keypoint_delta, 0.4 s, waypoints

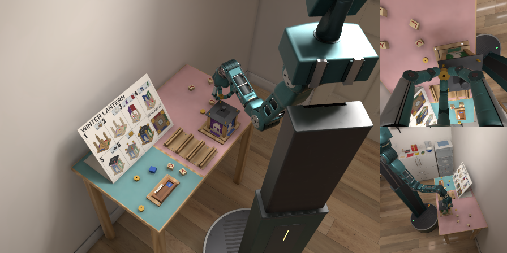R 161 1298 1240, -1 100 0, 22 0 -98, 19, tips 0 -17 151, 16 9 151, -16 9 152. Base. Camera 1469, 1 78 63, 100 -1 0

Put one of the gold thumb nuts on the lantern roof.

R500522503503500488497500516t500512495i485492492m514491493 B500500501
